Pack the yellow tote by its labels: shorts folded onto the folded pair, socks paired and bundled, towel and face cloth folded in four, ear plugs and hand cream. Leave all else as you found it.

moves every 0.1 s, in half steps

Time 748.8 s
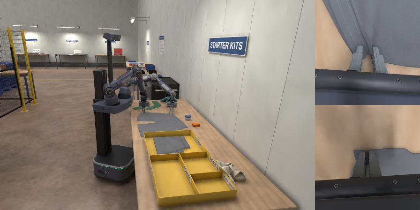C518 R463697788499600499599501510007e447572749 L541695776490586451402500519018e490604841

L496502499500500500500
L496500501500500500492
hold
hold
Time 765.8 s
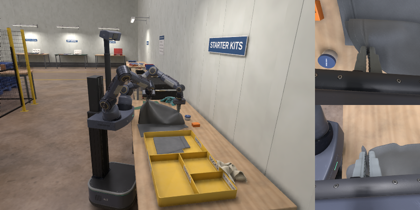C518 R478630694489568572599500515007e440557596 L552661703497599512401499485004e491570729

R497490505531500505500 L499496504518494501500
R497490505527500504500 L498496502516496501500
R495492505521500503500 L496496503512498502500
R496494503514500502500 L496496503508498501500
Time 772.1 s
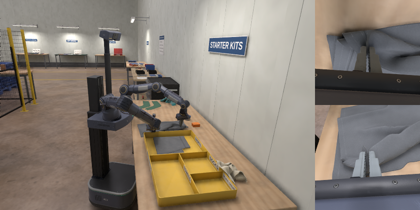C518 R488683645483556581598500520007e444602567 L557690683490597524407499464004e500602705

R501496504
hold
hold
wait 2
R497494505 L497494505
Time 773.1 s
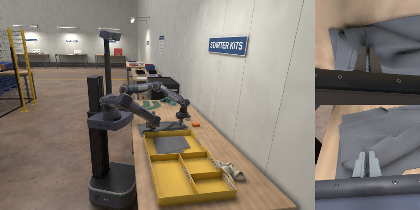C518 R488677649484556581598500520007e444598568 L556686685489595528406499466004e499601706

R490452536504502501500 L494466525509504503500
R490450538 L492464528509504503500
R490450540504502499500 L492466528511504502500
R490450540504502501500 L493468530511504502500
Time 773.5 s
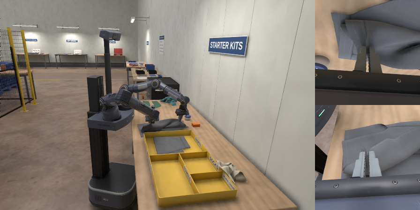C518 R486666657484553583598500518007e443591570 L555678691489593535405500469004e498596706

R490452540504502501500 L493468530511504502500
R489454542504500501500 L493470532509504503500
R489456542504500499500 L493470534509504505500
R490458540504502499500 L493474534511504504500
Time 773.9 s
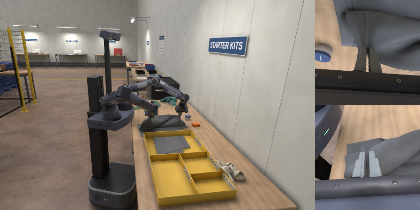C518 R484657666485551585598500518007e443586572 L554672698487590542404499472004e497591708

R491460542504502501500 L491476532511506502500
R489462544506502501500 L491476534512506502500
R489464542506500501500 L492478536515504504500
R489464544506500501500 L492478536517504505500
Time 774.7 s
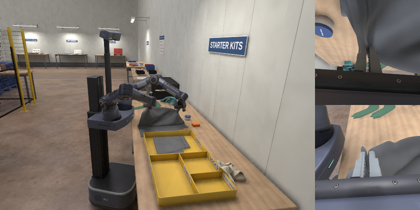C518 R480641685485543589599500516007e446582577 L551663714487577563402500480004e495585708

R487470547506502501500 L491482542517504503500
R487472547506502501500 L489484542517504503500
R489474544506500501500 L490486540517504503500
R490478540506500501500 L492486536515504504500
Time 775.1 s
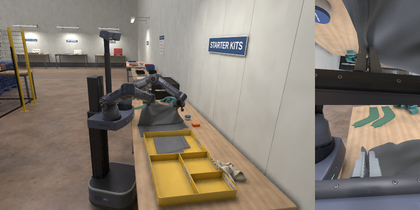C518 R478635695485539591599500516007e449582580 L549660723487568572401500483004e494583708

R491484534 L493490530511504502500
R493490521504500499500 L493494521506502501500
R496492513 L496496513504500501500
R497496507 L497498507
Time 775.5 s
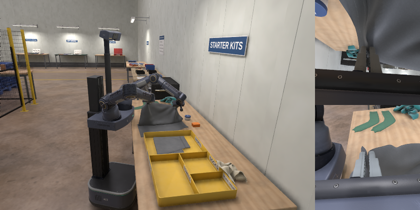C518 R477634699485537592599500516007e452583581 L549659726487564575401499484004e493582709

hold
hold
R498498500
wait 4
R498500498
hold
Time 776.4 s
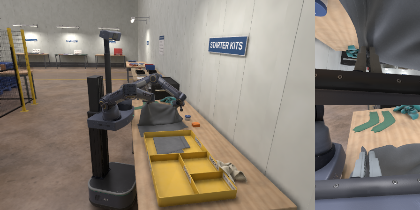C518 R477634699486537592599500516007e452583581 L549659727487564575401499484004e493582709

hold
R498498502
hold
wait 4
R497496505 L498496502
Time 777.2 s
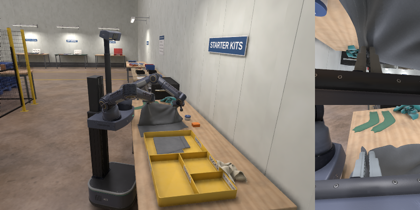C518 R477634699486537592599500516007e452583581 L549659726487564575401499484004e493582709

R496492511 L497494505
R493486521 L495492507498502498500
R492480528 L495490509
R491478530 L497488509496500499500
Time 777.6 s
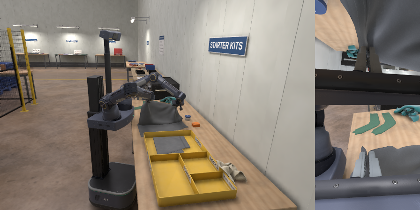C518 R476630704485537592599500516007e453581584 L548657728488566575401500485004e492579710

R493478530 L497488509
R493478532 L495488509496500501500
R491478532 L495488509
R491478530 L495488509498500498500
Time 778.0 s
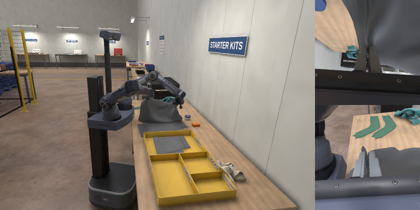C518 R475626711485537592599500516007e455578588 L548655730488567573401499485004e492577712

R493478530 L495488509498500498500
R491478530 L495488509496500499500
R491478530 L495490509496500501500
R493478530 L495488509496500501500
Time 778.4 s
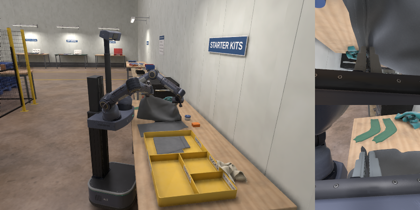C518 R474621717485537592599500516007e457575593 L547653731488569571401499485004e490574714

R492480528 L495488509
R493484521 L495492507498500498500
R496490513 L497494505
R497494507
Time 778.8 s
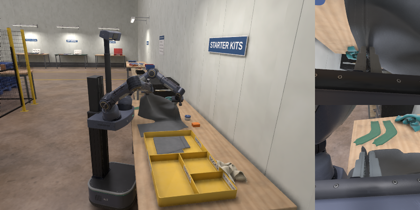C518 R473619721485537592599500516007e458572597 L547652733489571570401500485004e489572716

hold
hold
hold
hold
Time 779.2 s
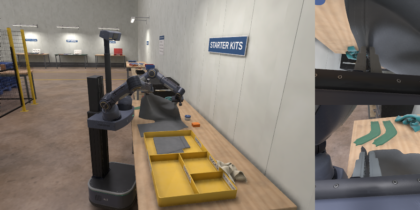C518 R473618722486537592599500516007e458572597 L547652733489571570401500485004e489572716

hold
hold
hold
hold
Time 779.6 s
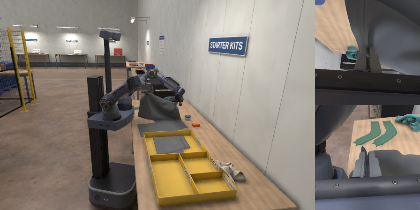C518 R473618722486537592599500516007e458572597 L547652733489571570401500485004e489572716

hold
hold
hold
hold
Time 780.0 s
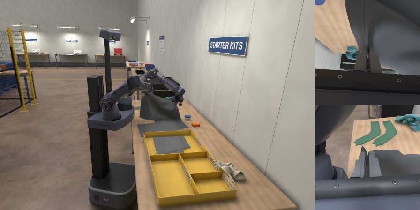C518 R473618722485537592599500516007e458572597 L547652733489571570401500485004e489572716

hold
hold
hold
hold
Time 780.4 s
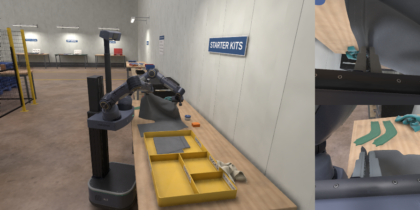C518 R473618722485537592599500516007e458572597 L547652733489571570401500485004e489572716

hold
hold
hold
hold
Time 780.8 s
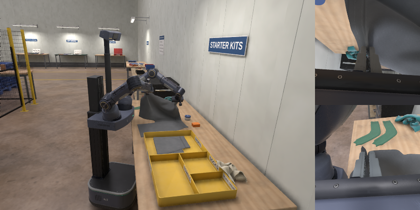C518 R473618722486537592599500516007e458572597 L547652733489571570401500485004e489572716

hold
hold
hold
hold
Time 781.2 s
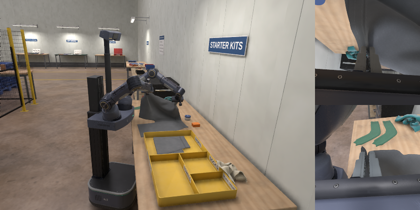C518 R473618722486537592599500516007e458572597 L547652733489571570401500485004e489572716

hold
hold
hold
hold
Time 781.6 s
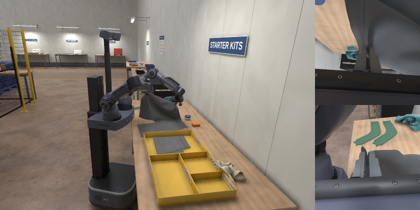C518 R473618722485537592599500516007e458572597 L547652733489571570401500485004e489572716

hold
hold
hold
hold
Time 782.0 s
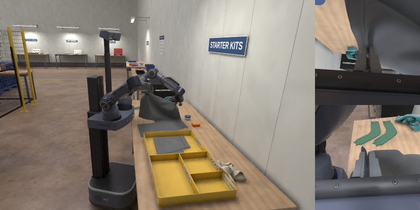C518 R473618722486537592599500516007e458572597 L547652733489571570401500485004e489572716

hold
hold
hold
hold
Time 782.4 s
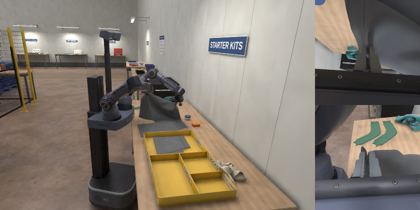C518 R473618722485537592599500516007e458572597 L547652733489571570401500485004e489572716

hold
hold
hold
hold
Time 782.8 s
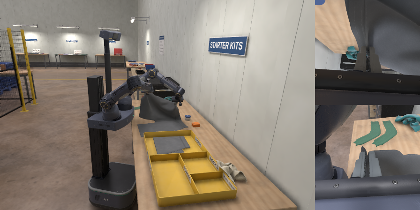C518 R473618722486537592599500516007e458572597 L547652733489571570401500485004e489572716

hold
hold
hold
hold
R497502496 L498500498
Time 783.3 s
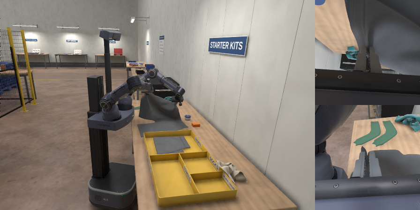C518 R473619721486537592599500516007e458572597 L547652733489571570401500485004e489572716

R499506492 L499502496
R500514486 L499506492
R501520482 L500508490502500500500
R502526473 L502512486
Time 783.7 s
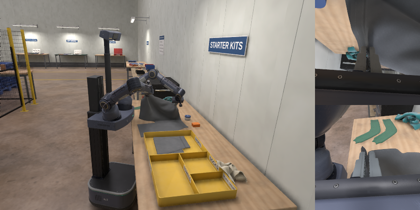C518 R474622718486537592599500516007e458575595 L548654731489570571401500485004e490573715

R503532467e496516478 L501514484502500502500
R505534467e496518476 L501516484502500502500
R505534467 L501516484502500500500
R504536465 L501516482504500499500
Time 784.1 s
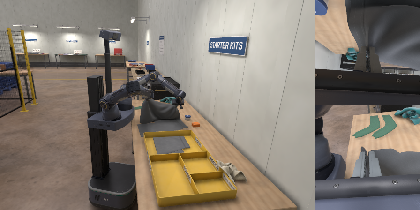C518 R475630710486537592599500516007e457579589 L548657727488569572401499484004e492577712

R504538463 L501516482
R506538461 L503518481502500500500
R506536463 L503518483502500500500
R506538463 L503518483
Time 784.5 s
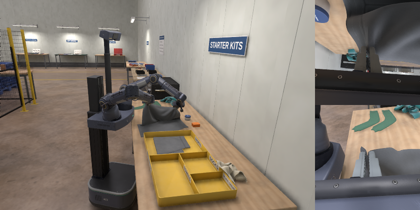C518 R477639702486536592599500516007e456585583 L549662723488567573401500484004e494583708

R506538461 L501516482502500500500
R506538461 L501518482
R508538460 L503518481
R507538458498498500500 L503518483
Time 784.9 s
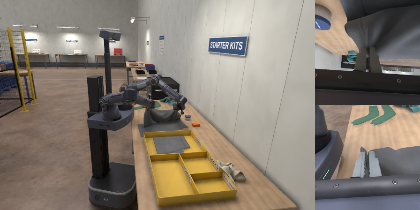C518 R479647693485537592599500516007e453591578 L550666718488566574401500484004e495588705

R507538458 L503518483502502500500
R507538458500498500500 L501518482
R509540458 L501518482502500502500
R507540458500498500500 L503518481
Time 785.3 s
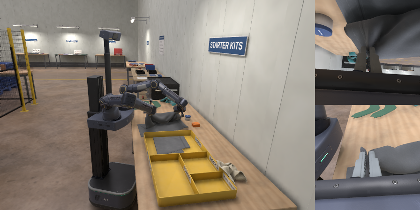C518 R481656683484536592599500517007e451597573 L551670714488565575401499485004e496594702

R509540456 L503520481
R509538456 L503520481
R509540456498498500500 L503518483502500500500
R508534462 L502516486
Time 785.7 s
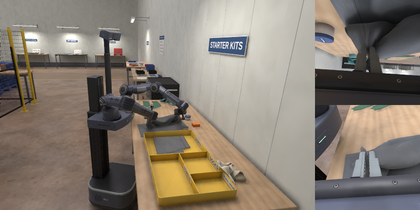C518 R483665673483537591598500518007e448602570 L552675710488564576401499484004e497602699

R505526471 L500512490
R503518481 L499508494
R502512489 L499504496
R499504496
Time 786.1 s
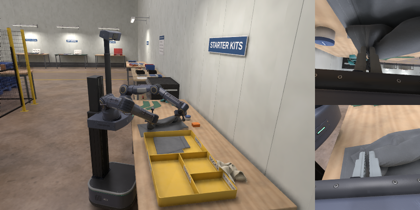C518 R484669669483537591598500519007e447605568 L553677708488564576401499484004e497606698

hold
hold
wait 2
R500502498 L500502498498500498500
R501506492498500498500 L501506494496500499500
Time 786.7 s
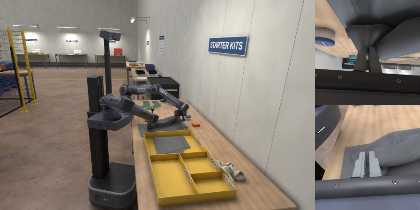C518 R484669668483537591598500518007e447605568 L553677708488565575401500484004e497606697

R501512482496498499500 L500510488492500499500
R502516475494498499500 L501512484488500498500
R502518473494500499500 L503514481485500496500
R502518473494500499500 L503514481486500498500
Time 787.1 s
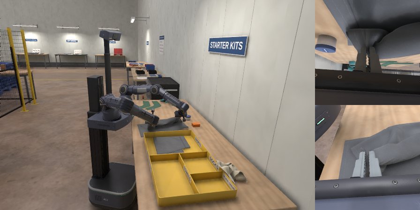C518 R485673663482541590598500519007e446605568 L554680704489571570401500484004e497606698

R504520473494498499500 L503514481488500498500
R504520473493498497500 L503516481488500498500
R502518473493500497500 L503516481486500498500
R502518473494500499500 L503514483486500498500
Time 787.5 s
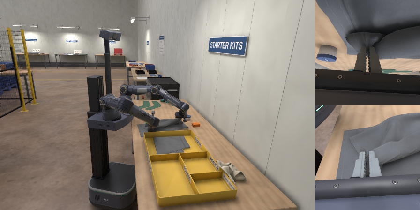C518 R486677657482545588598500520007e445605567 L555683699489577562401499484004e498607699

R504518473494500499500 L503514483485500496500
R504518473494500499500 L503514481487500496500
R501512480494498499500 L502510486489500498500
R500508488 L501508492
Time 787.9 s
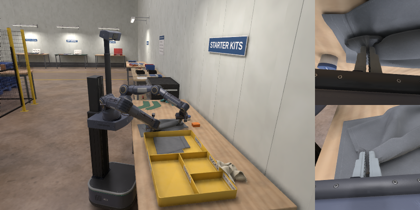C518 R486681651482549586598500520007e445605567 L556687695491583555401500484004e498608699

R501504496 L500502498496500501500
hold
hold
hold
hold
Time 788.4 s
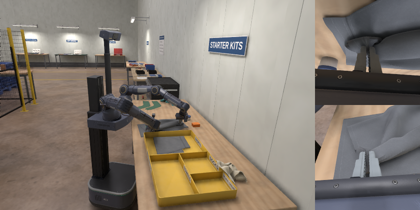C518 R487682650482549585598500521007e445605567 L556687695491584553401499484004e498608700

hold
L498498502500500500510
L498498502500500500503
R498498500500500500510 L496500503500500498512
hold
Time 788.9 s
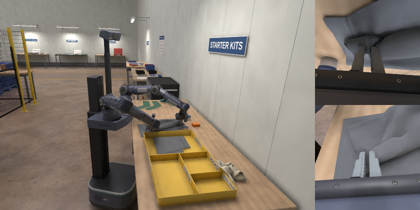C518 R487682650482549585598500521007e445605567 L556687695491584553401500484014e498608700

hold
hold
hold
hold
